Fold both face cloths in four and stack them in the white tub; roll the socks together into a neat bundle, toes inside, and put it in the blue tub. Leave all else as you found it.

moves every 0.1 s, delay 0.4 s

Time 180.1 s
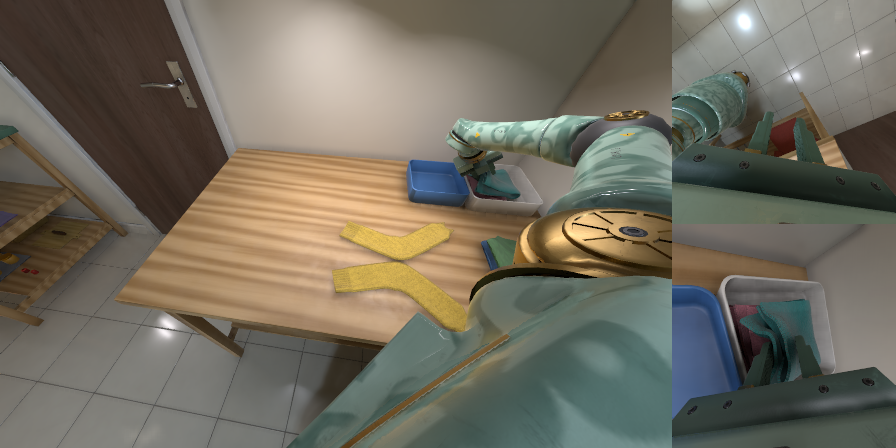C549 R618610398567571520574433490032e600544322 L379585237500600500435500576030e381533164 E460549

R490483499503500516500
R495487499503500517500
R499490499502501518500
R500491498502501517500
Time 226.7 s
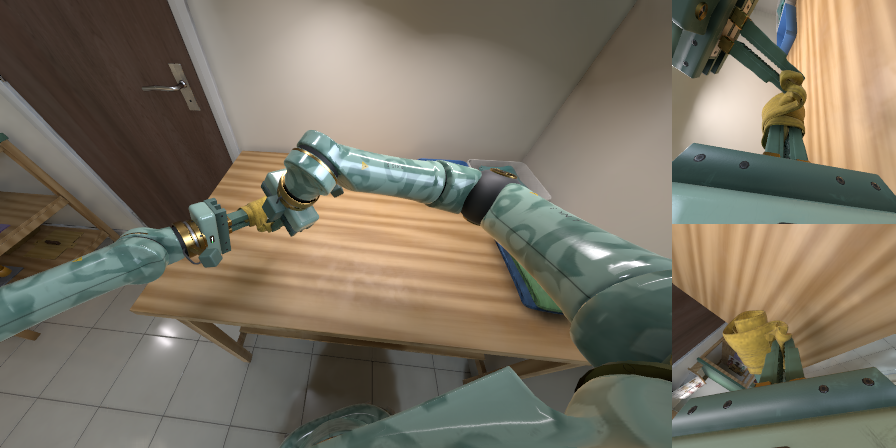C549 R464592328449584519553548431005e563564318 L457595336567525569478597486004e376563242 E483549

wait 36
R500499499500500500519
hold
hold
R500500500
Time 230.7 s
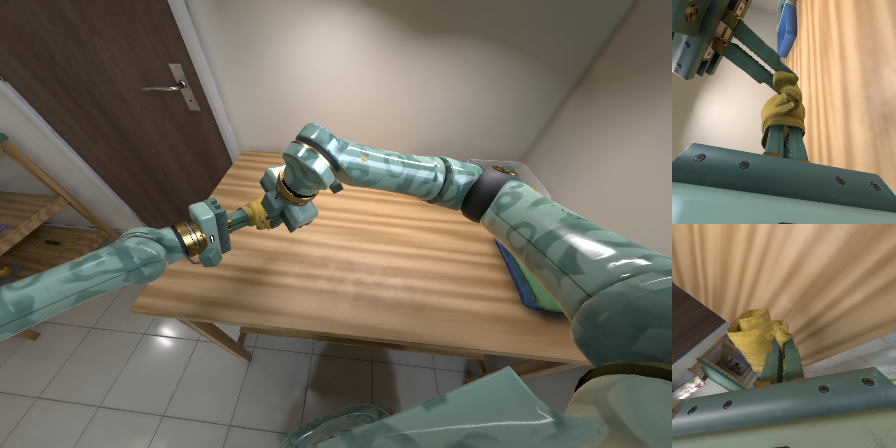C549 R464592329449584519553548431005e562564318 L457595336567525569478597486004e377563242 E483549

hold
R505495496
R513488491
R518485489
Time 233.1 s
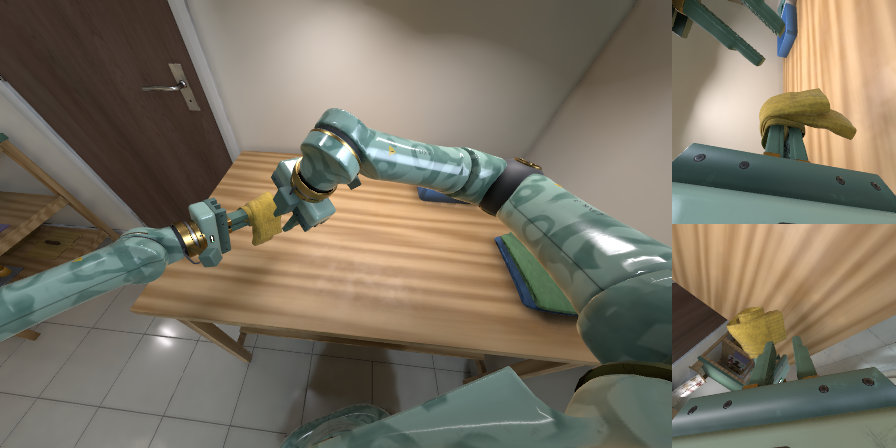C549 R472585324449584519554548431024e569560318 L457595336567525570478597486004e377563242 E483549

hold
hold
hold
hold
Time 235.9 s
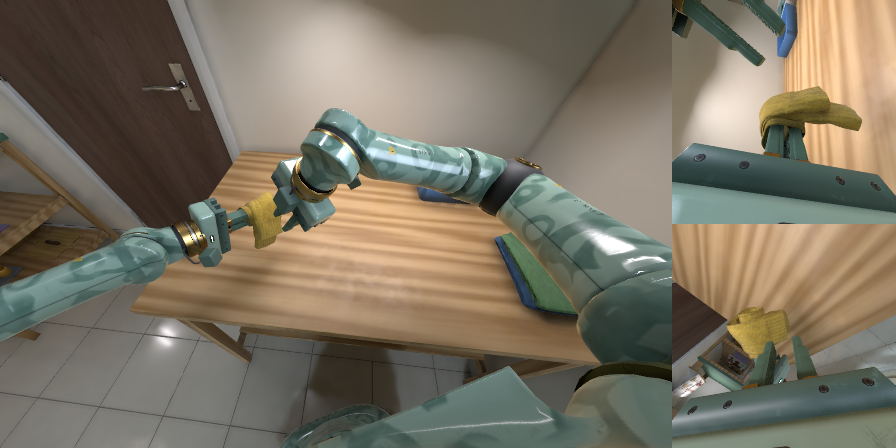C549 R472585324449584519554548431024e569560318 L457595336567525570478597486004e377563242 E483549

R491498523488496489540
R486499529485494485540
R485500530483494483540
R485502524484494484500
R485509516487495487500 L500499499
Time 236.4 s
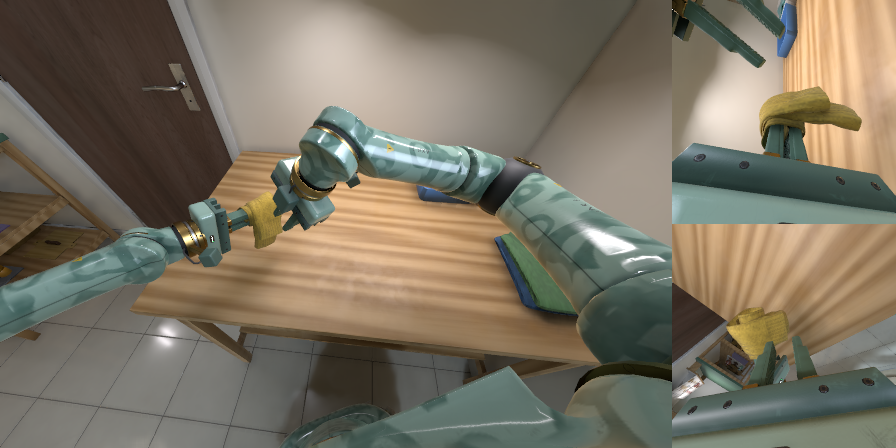C549 R471585327453588513557541429045e563557320 L457595336567525570478597486004e376563242 E483549

R488518507492497491500
R491524500497499495500
R494527497
R495526495500500500500
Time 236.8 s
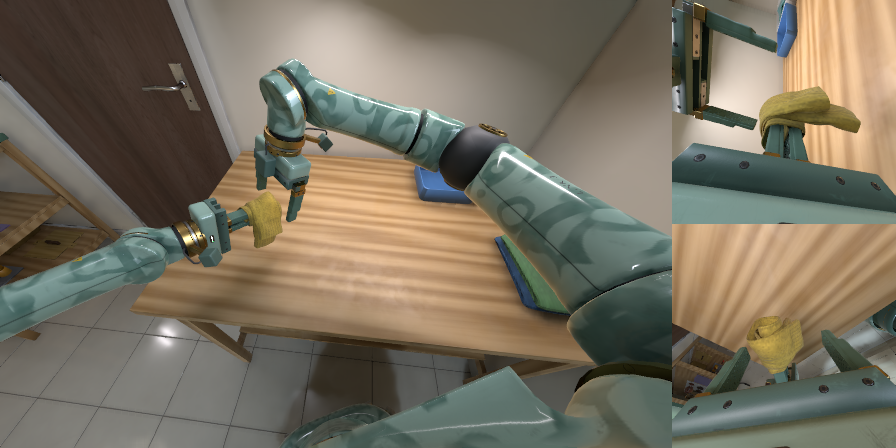C549 R464586338475596487570508429100e542546320 L457595336567525570478597486004e377563242 E483549

R496519496
R498509498
hold
hold
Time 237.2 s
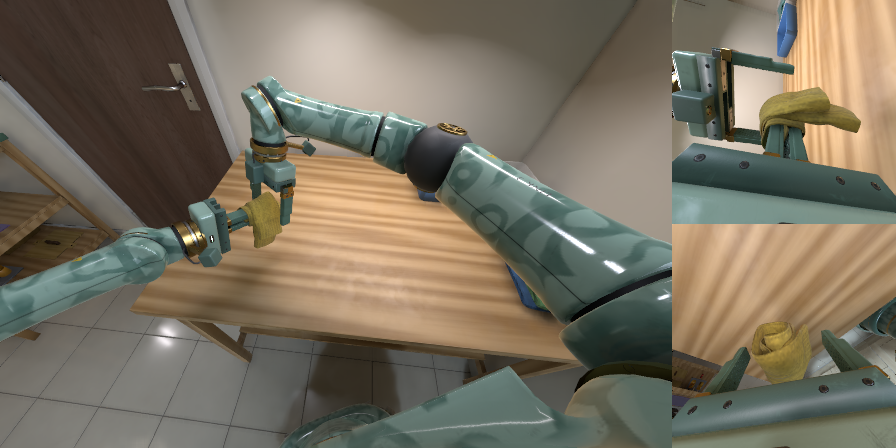C549 R460597338482597481572500431100e535550318 L457595336567525570478597486004e376563242 E483549

hold
hold
hold
hold
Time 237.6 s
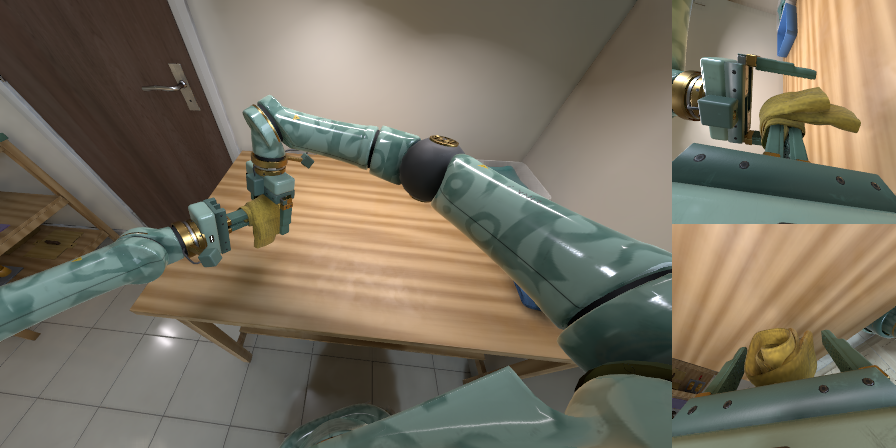C549 R459600338482597481572500430100e535551317 L457595336567525570478597486004e376563242 E483549

hold
R501499499500500500460
R501499499500500500460
R500500499500500500460
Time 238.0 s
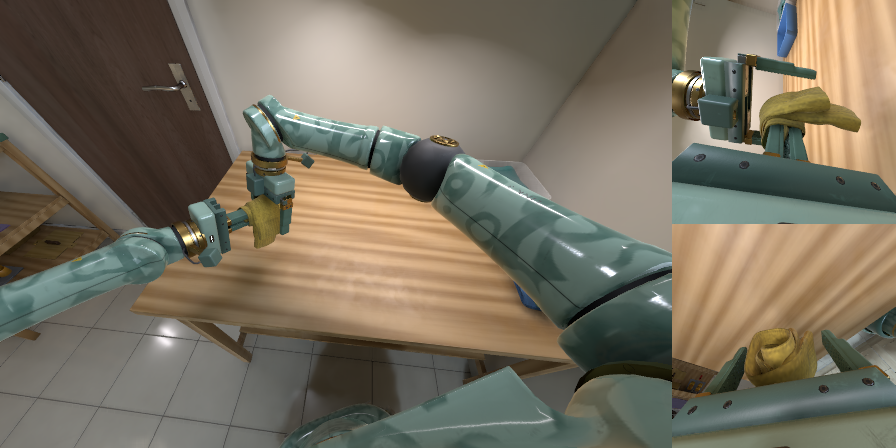C549 R459600338482597481572500430100e535551317 L457595336567525570478597486004e376563242 E483549

R500500500500500500460
R500499500500500500490
R500499499500500500490 Le501504498
R500499499500500500490
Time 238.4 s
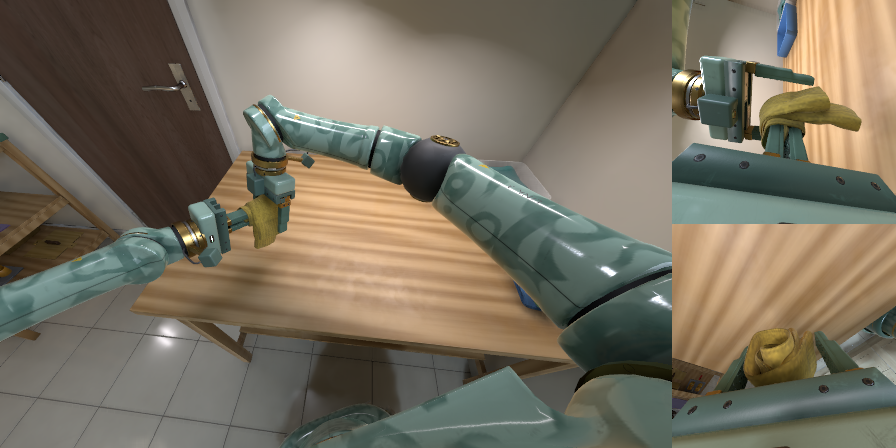C549 R459600337482597481572500430060e535551317 L457595336567525570478597486004e376563242 E483549

R500500498500500500490
R500500498500500500490
R500499499500500500490
R500499498500500500490
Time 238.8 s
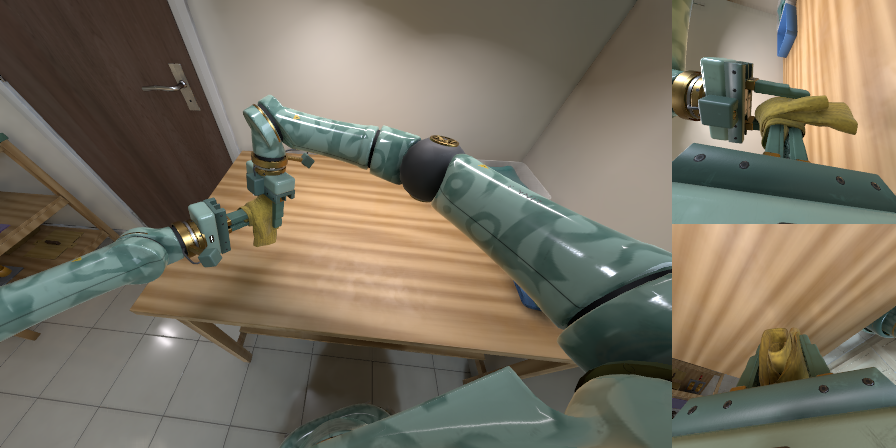C549 R459600338482597481572500430028e535551317 L457595336568525569478597486004e377564242 E483549

R500499498500500500490
R500499498500499500490
R500499498500499500492
R500499498500500501492
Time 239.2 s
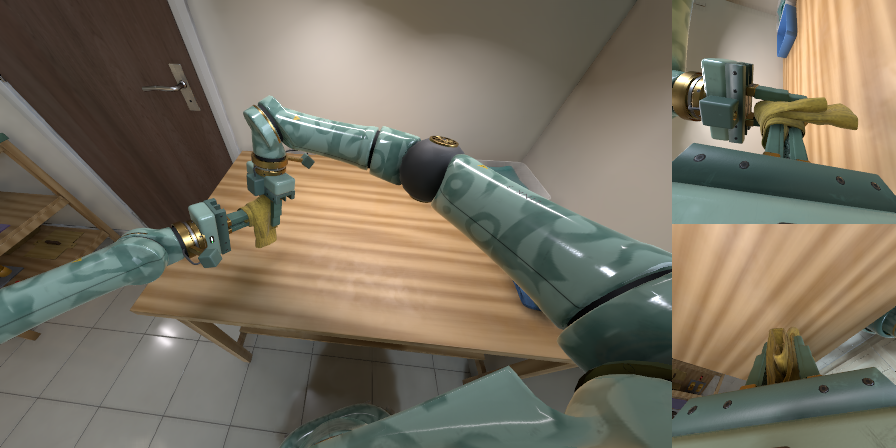C549 R459600338482597481571500430020e535551317 L457595336568525569478597486004e377564242 E483549

R500499498500500501492
R500499499501500500493
R500499499501500500493
hold
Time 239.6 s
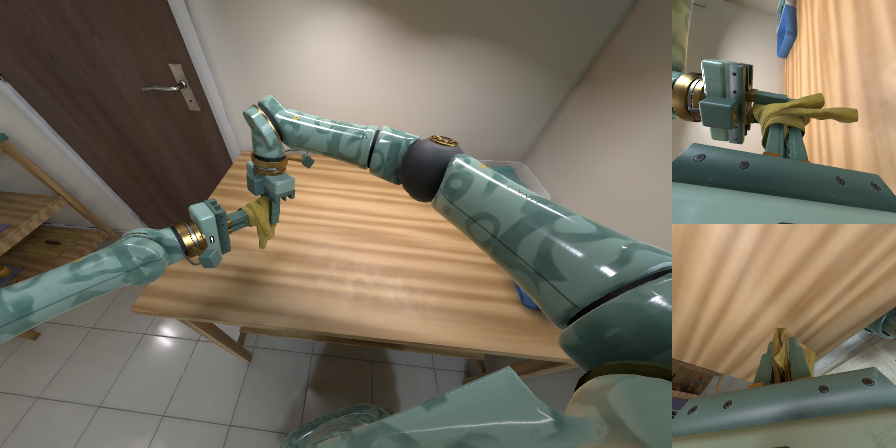C549 R459601338482597481572499430015e535551317 L457595336568525569478597486004e377564242 E483549

hold
hold
hold
L500499499500500500500
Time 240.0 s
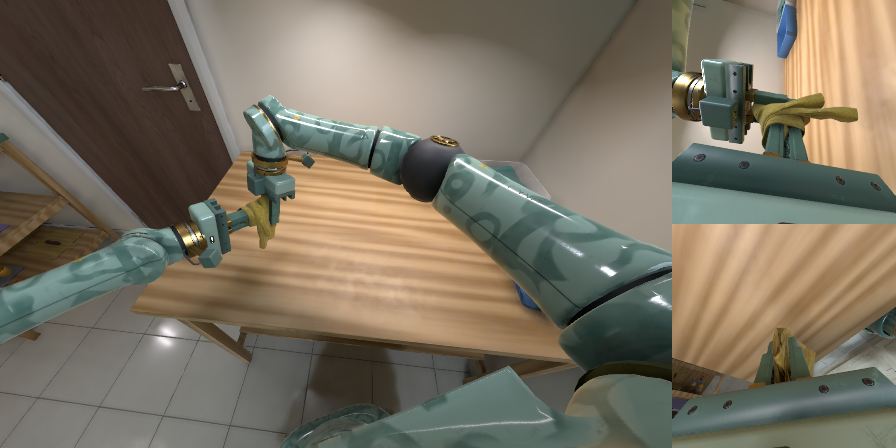C549 R460600338482597481571500430014e535551317 L457595336568525569478597486004e377564242 E483549

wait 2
R500500499
L500499500500500500500
hold
L500499500
hold
L500499500500500500510
L500499500500500500506
hold
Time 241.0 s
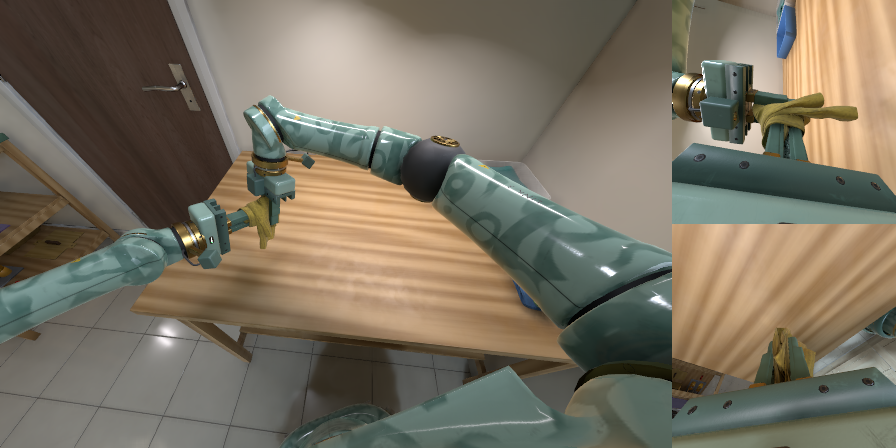C549 R459600338482597481572500430014e535551318 L457595336568525569477596487004e376564241 E483549

L501500501509503509500
L500500502523508523500e500489506
L500500502532511532500
L500500501534512535500
R500499499 L500500499525509526500
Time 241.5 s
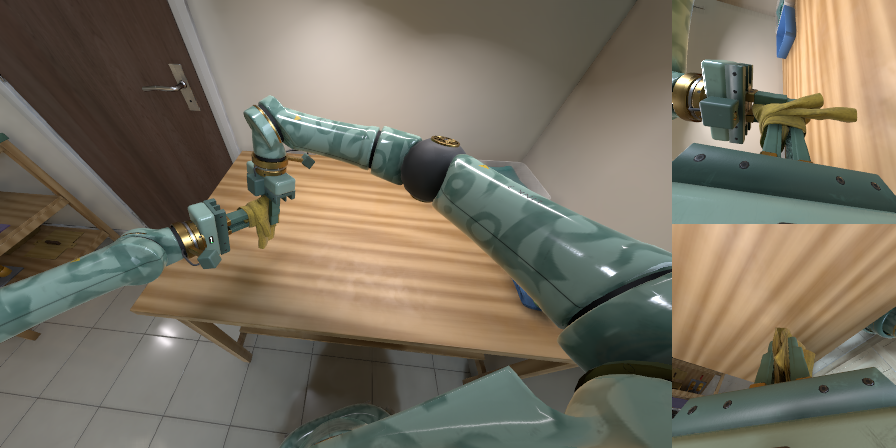C549 R460600338482597481572500430013e535551318 L457595336568526569475596488008e376564242 E483549

R501499500 L499499498
R503500503 L497499495502501503500
R506501505 L495498493
R508502506 L493496492
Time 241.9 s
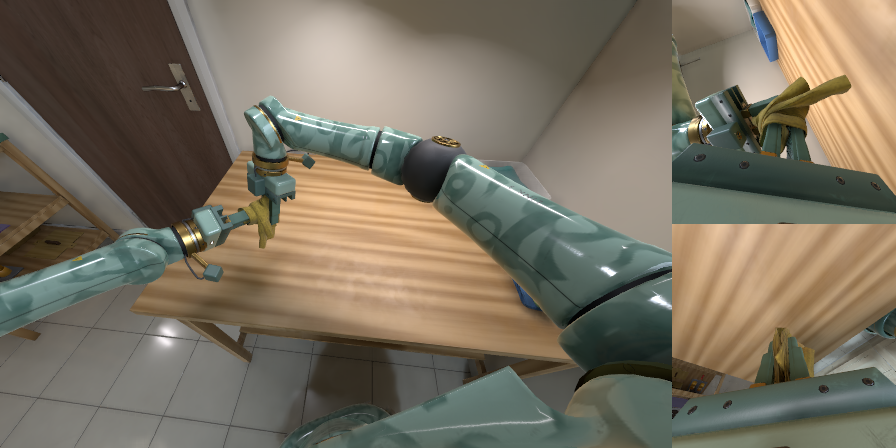C549 R460601338481597482571501430013e536552318 L457595336567525569438571534009e376560243 E483549

R508503507 L492496491
R508503508 L492496490
R507502507 L492496491e495488494
R506501505 L494497492e496490495
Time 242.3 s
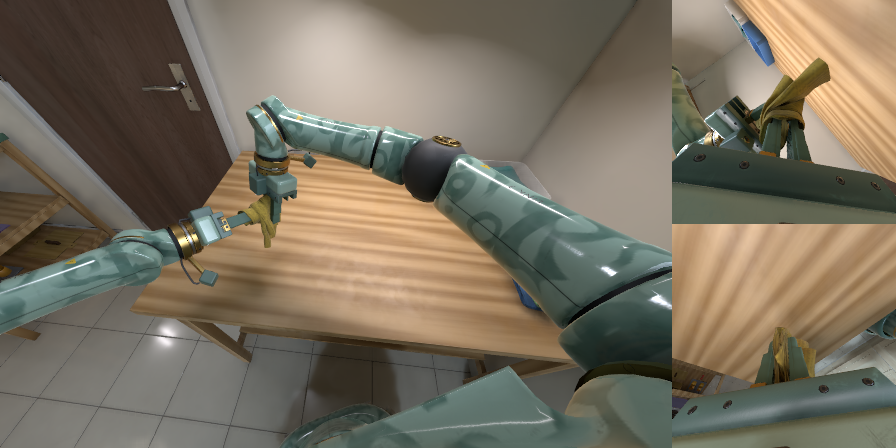C549 R461601339482597482572500430013e537552318 L455594334567526569435566538009e374557241 E483549

R505501504 L496497494e497493496
R504501503 L497498496e498496497
Le499498499
hold
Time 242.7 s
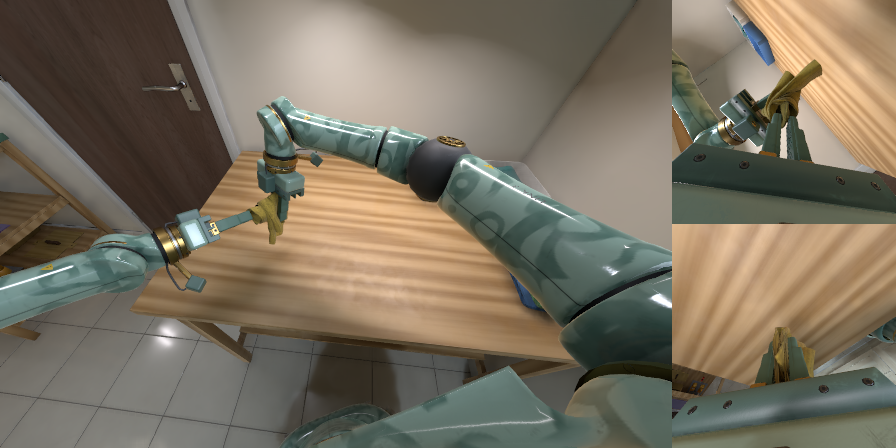C549 R464602342482597482572500430013e538552318 L451593331567526569435566538009e372554239 E483549

hold
hold
hold
R500499499
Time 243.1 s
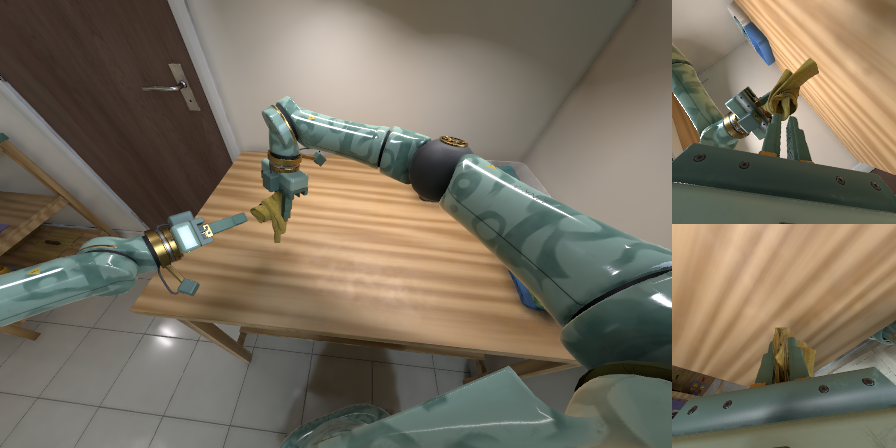C549 R465603344482597482571500430013e539552318 L450592329567526569435566538009e371551237 E483549

B501498507
B504494523
B507488541
B510485552
B510485555
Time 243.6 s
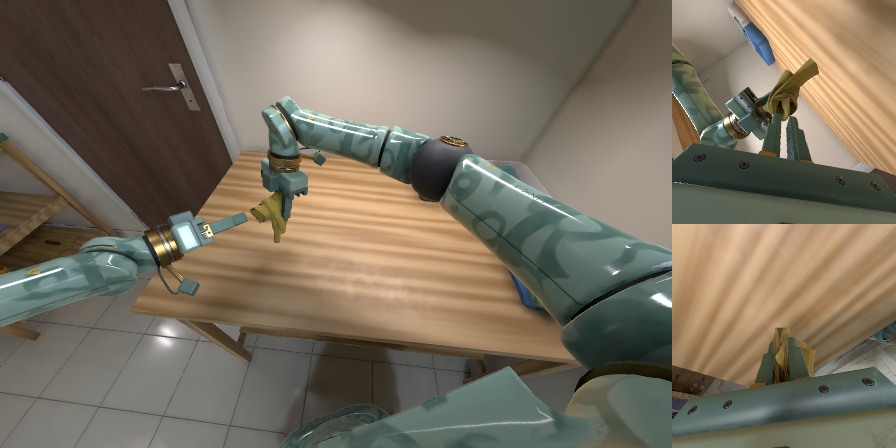C549 R465603344482597482571500430013e539552318 L450592329567526569435566538009e371552237 E483549

B509487547
B506491533
hold
hold
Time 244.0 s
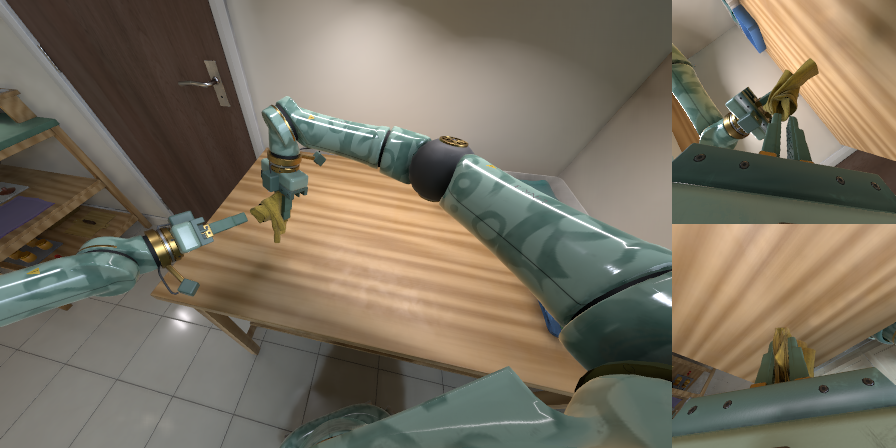C549 R465603343482597482571500430013e539552318 L450592329567526569435566538009e371551237 E483549

B500500500
hold
hold
R509499501501502500500
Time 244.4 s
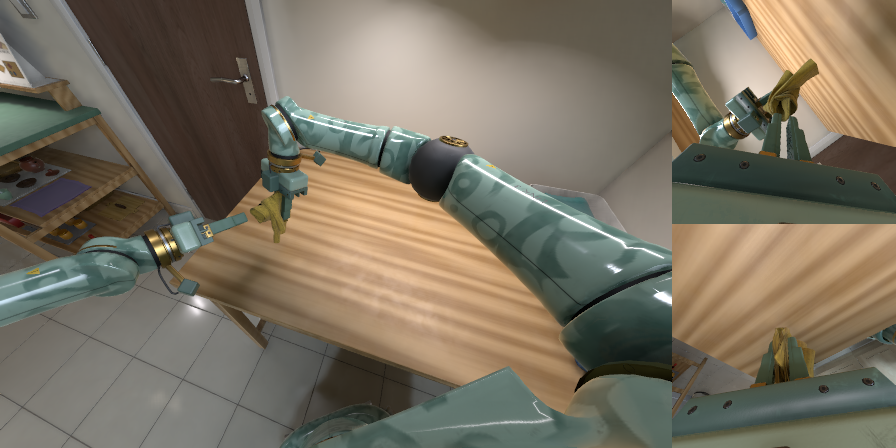C549 R465603344482597482571500430013e539552318 L450592329567526569435566538009e371551237 E483549

R522498504502504499500
R536498508502507499500
R548498511503509498500
R555498512504510498500
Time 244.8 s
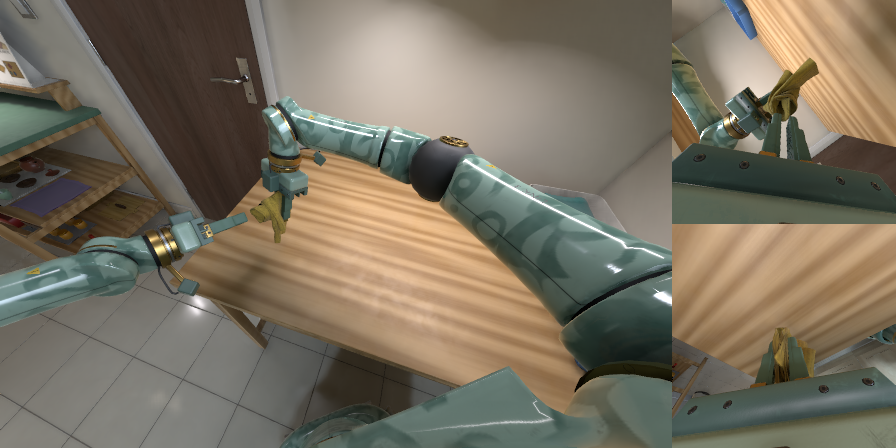C549 R467603344482597483570501429013e541552319 L450592329567526569435566538009e372552237 E483549

R558497512504511498500
R560497513504512498500
R560498514504512498500
R560498514504512498500
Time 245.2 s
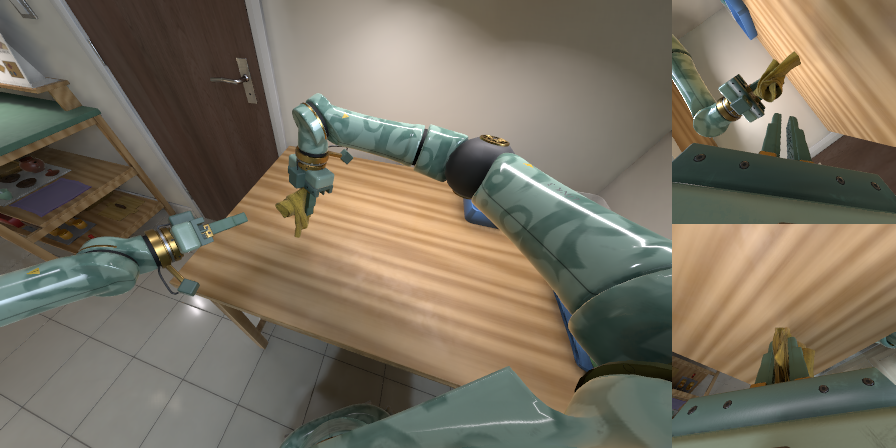C549 R486602348482598490561503420013e560553321 L450592329567526569435566538009e371551237 E483549

R560497513504512497500
R560497513504512497500
R560497513504512498500
R560497514504512498500
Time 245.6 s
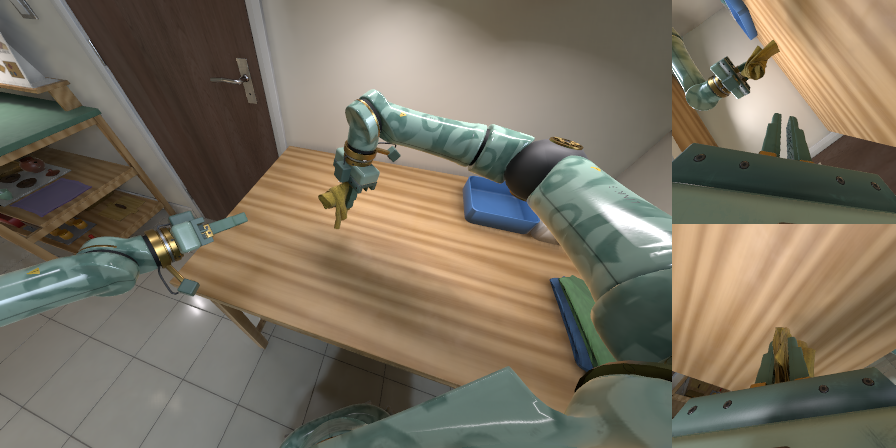C549 R508601354483598498548507412013e577552318 L450592329567526569435566538009e371551237 E483549

R560497514504512498500
R560497513504512498500
R560497513505512497500
R560497513505512497500
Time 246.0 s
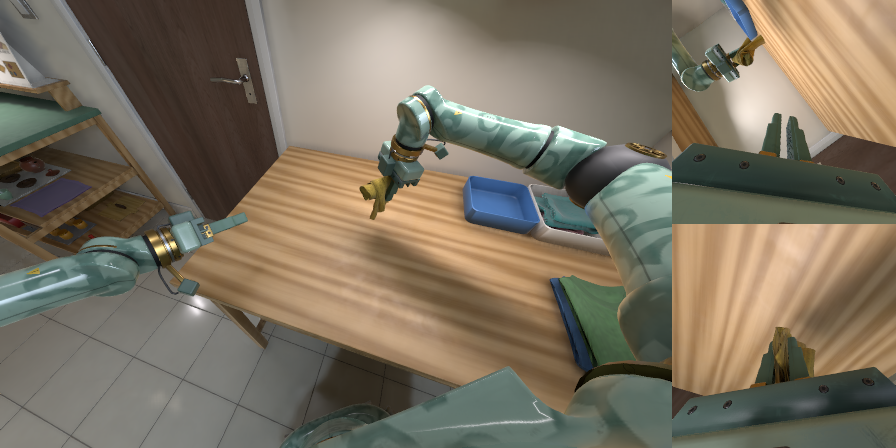C549 R538600361487599508529512405012e600550309 L450592329567526569435566538009e371551237 E483549

R560497513504512498500
R560497513504512498500
R560497513505513498500
R560496513505513498500
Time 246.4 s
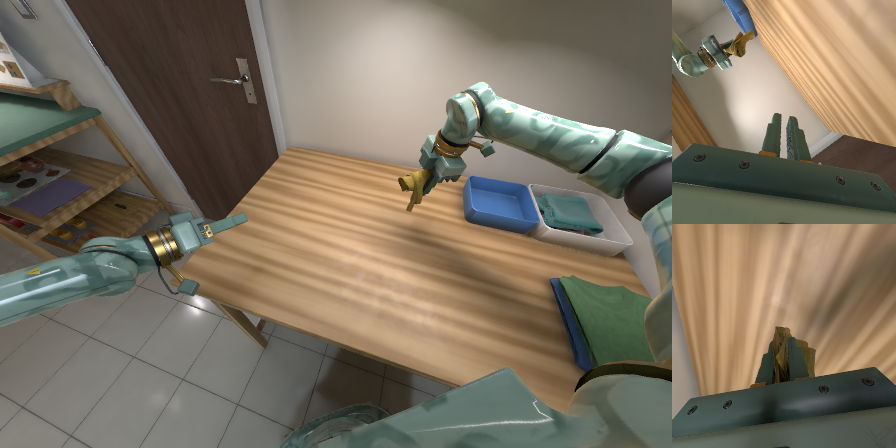C549 R564599367492598517513518402012e612548300 L450592329567526569435566538009e371551237 E483549

R560496513505512497500
R560497513505512497500
R561497513505512498500
R558497512504512498500
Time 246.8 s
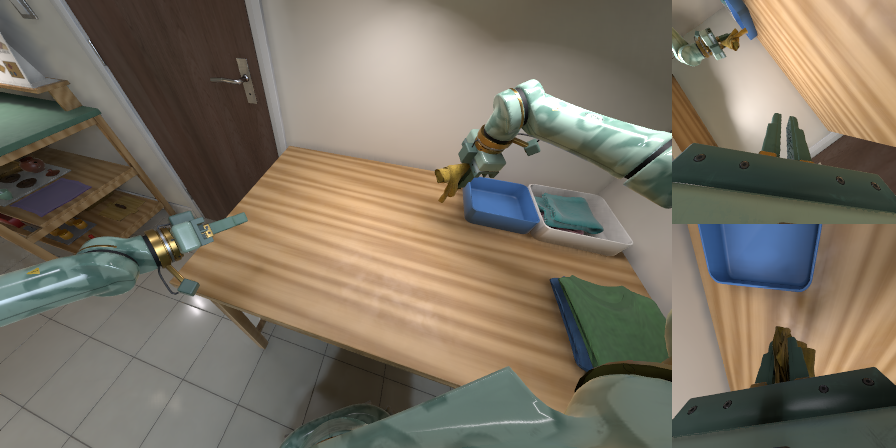C549 R590598373498597524495524403012e618547293 L450592329567526569435566538009e371551237 E483549

R554497511504511497500
R545497510504509497500
R534497507503507498500
R520498505502505499500
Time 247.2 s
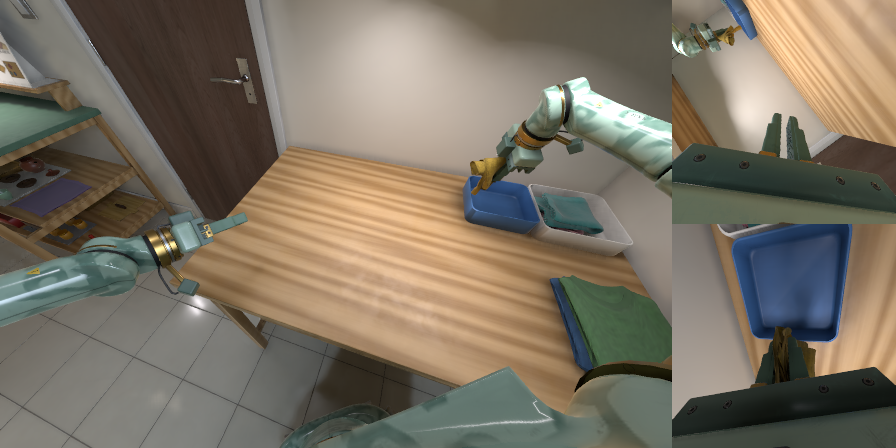C549 R616597379505596529480529407012e620546291 L450592329567526569435566538009e371552237 E483549

R507499502
hold
hold
R500499500
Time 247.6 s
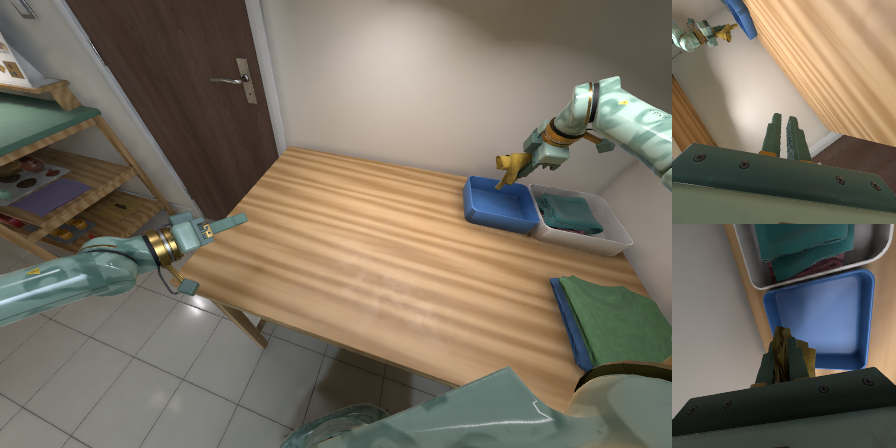C549 R631596382511594532471534410012e619546292 L450592329567526569435566538009e371552237 E483549

hold
hold
R499499499501501500500
hold
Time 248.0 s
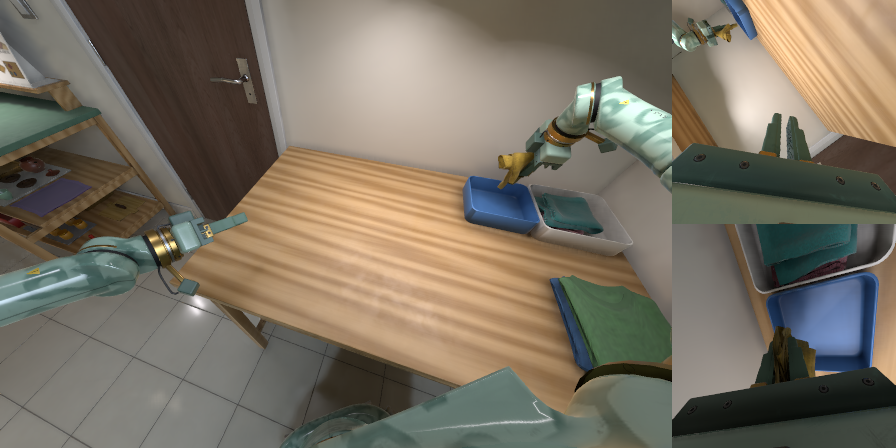C549 R632596382511594532471534411012e619546292 L450592329567526569435566538009e371552237 E483549

hold
hold
hold
hold
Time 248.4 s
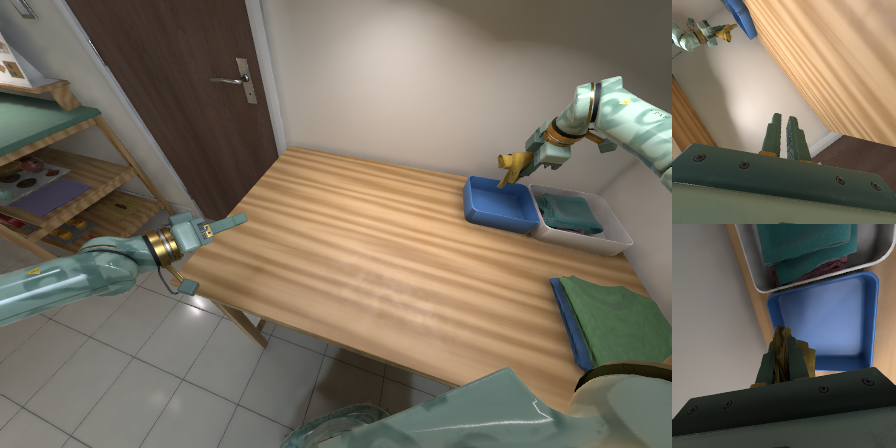C549 R631596382512594533470535411012e619546292 L450592329567526569435566538009e371552237 E483549

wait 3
R502514501
R504528501
R505536500500500501500
R505536498
R502530496
R499523494501501500500
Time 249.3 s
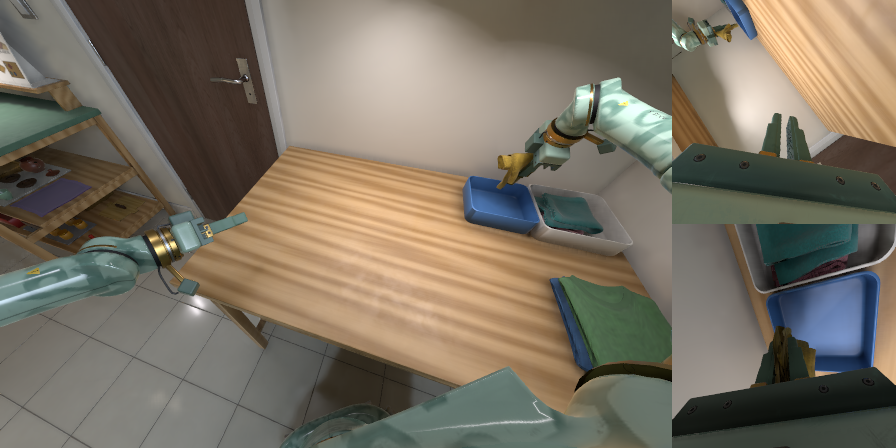C549 R632600382511594532470534411012e619548293 L450592329567526569435566538009e371552237 E483549

R498519491
R497518489
R497518489
R497516490
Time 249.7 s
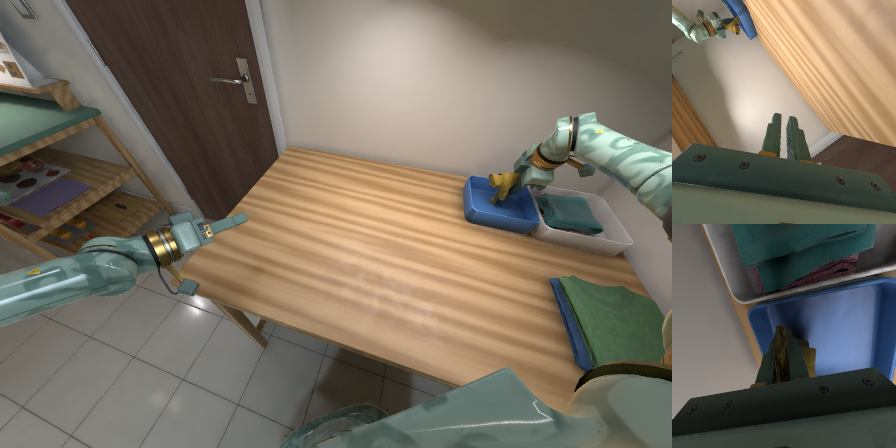C549 R633615382511594532470534411012e618553292 L450592329567526569435566538009e371552237 E483549

R498510494
hold
hold
hold
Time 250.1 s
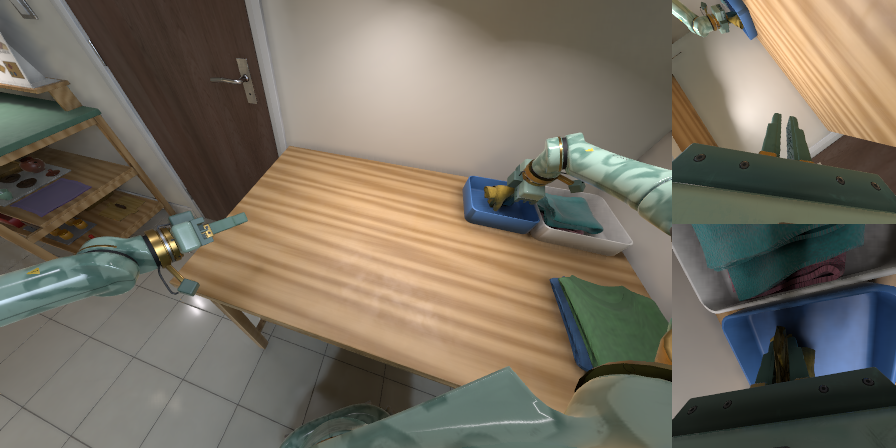C549 R632623378511594533470535411012e620554289 L450592329567526569435566538009e371551237 E483549

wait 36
R500500500500500500540
R500500500500500500540
R500500500500500500540
R500500499500500500521
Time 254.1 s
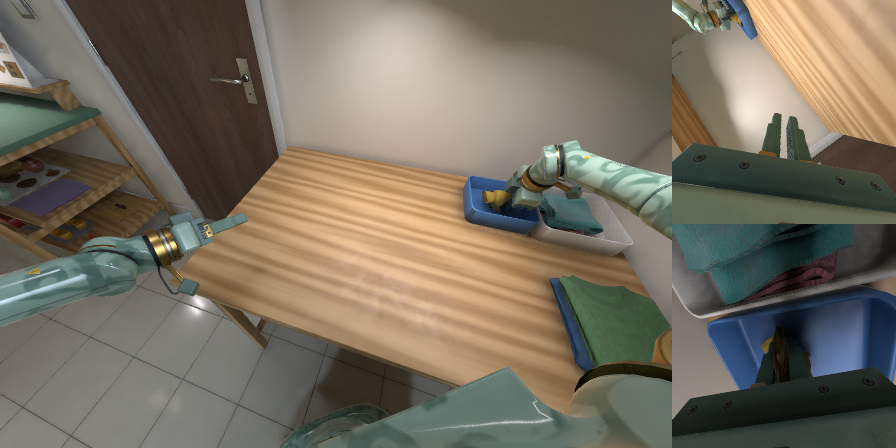C549 R632624377511594533470535411012e620555289 L450592329567526569435566538009e371552237 E483549

hold
hold
R500504500500500500500
hold
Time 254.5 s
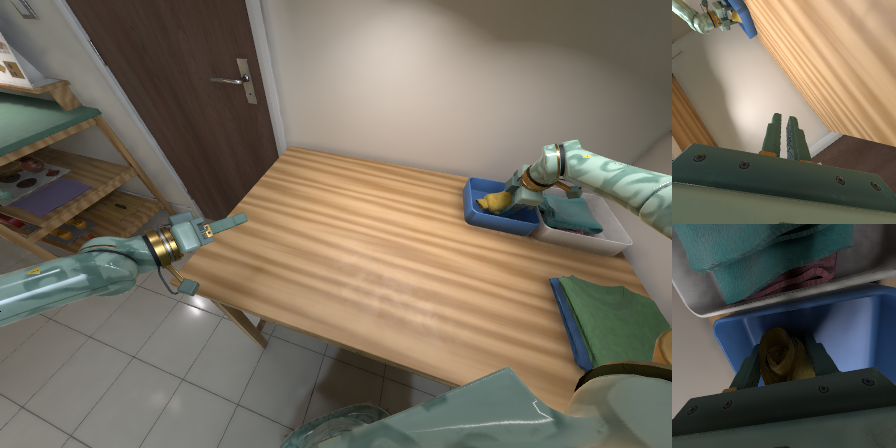C549 R632624377511594533470535411065e621555289 L450592329567526569435566538009e371552238 E483549

R500501499
R499493496
R498483494
R497475493
R495474493500500500500
